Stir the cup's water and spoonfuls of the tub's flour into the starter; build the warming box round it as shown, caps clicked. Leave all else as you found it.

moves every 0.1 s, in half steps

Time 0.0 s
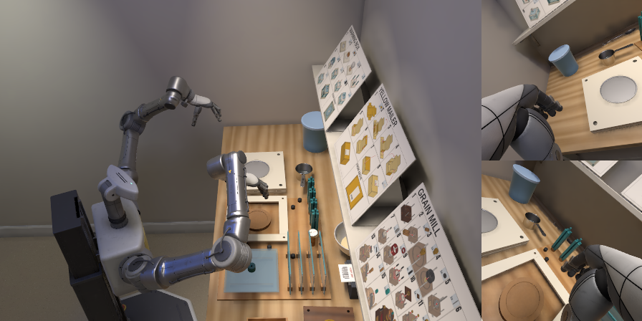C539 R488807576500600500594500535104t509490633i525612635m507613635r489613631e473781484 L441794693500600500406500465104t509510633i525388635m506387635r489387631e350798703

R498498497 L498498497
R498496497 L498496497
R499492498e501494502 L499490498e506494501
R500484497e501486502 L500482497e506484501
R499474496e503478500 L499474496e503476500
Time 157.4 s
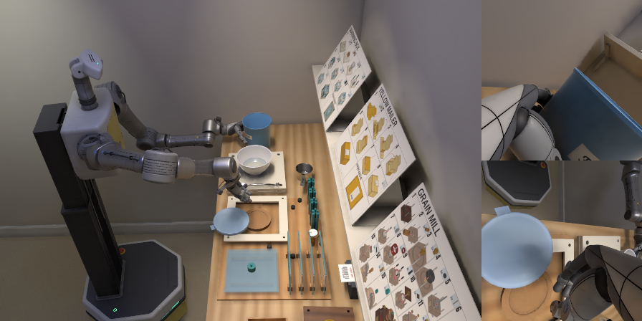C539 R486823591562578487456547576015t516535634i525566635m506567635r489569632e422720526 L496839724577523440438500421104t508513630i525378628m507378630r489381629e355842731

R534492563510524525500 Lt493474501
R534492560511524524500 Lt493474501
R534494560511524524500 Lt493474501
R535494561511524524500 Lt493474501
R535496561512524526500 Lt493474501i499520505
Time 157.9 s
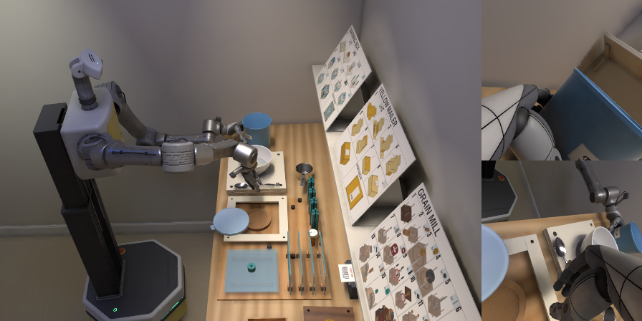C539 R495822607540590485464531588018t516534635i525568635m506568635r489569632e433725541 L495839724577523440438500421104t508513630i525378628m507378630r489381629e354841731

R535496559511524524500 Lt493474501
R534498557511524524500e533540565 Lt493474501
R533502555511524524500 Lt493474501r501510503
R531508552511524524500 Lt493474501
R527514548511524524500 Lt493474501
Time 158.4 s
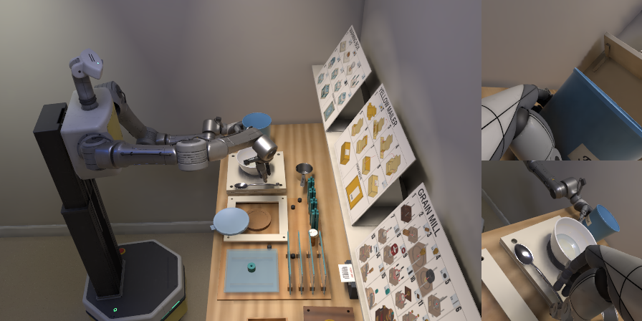C539 R505823624511599489482513598018t516534635i525568635m506568635r489569632e442736558 L496839724577523440438500421104t508513630i525378628m507378630r489381629e354841731

R525520542513522523500 Lt493474501r500509502
R517524535512520521500 Lt493474501
R510526525509518518500 Lt493474501
R505522516507516512500 Lt493474501r501511503
R502518509505510509500 Lt493474501
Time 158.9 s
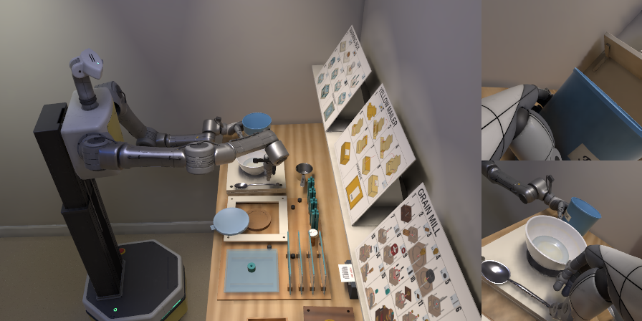C539 R509829633491600498498502600018t516534635i525568635m506568635r489569632e445750570 L496839724576523440438500421104t508513630i525377628m507378630r489381629e354841731

R498510504504506505500 Lt493474501m499514502
Lt493474501
Lt493474501r500510503
Lt493474501
Lt493474501
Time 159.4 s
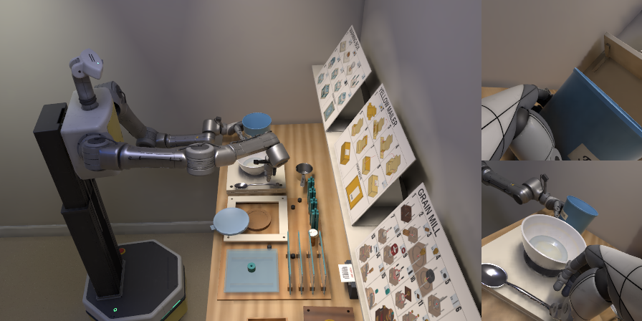C539 R509831634488599500502500600018t516534635i525568635m506568635r489569632e445752571 L495839724576523440438500421104t508513630i525377628m507378630r489381629e354841731

R497498500 Lt493474501
R497500500 Lt493474501r501509503
R497514500 Lt493474501
R496528498e502524522 Lt493474501r501509502
R496534498e501526524 Lt493474501
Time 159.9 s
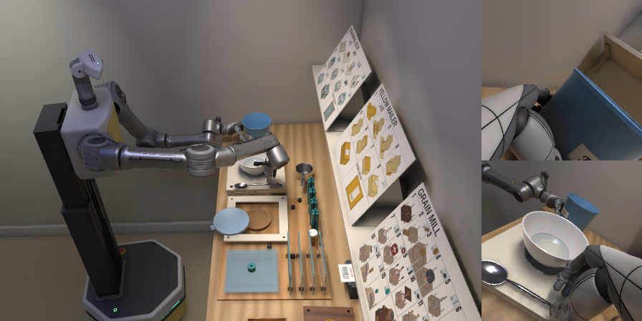C539 R509835634488599500502500600018t516534635i525568635m506568635r489569632e445754572 L495839724576523440438500421104t508513630i525377628m507378630r489381629e354841731

R496534498 Lt493474501
R496534498 Lt493474501r500510503
R497530500 Lt493474501r500511503
R497516500 Lt493474501
R496504498 Lt493474501r501510503
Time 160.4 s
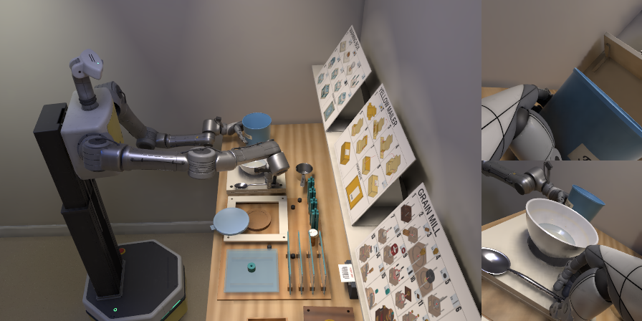C539 R509843635488599501502500600018t516534635i525568635m506567634r489569632e445760575 L495839724576523440438500421104t508513630i525377628m507378630r489381629e354842731

Lt493474501
Lt493474501
Rm500501501 Lt493474501m500514502r500509502
Rm500501502 Lt493474501
Lt493474501
